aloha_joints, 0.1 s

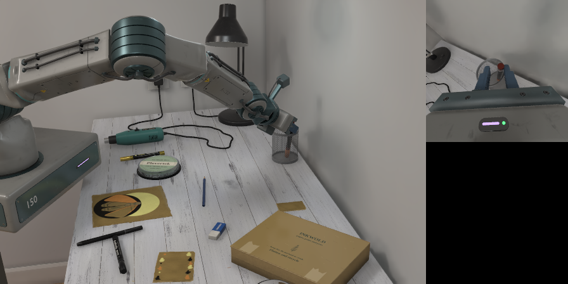R joints 5 69 54 92 -28 0 -24, 607 447 108, 26 79 -56, 88 -43 -19, 28. Torso joints 426. Camera 884 -868 634, -32 86 -39, 94 33 -5
[0.090, 1.206, 0.941, 1.599, -0.492, -0.005, -0.416, 0.25, 0.426]

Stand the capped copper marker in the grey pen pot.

[0.103, 1.196, 0.945, 1.614, -0.491, -0.005, -0.416, 0.25, 0.426]
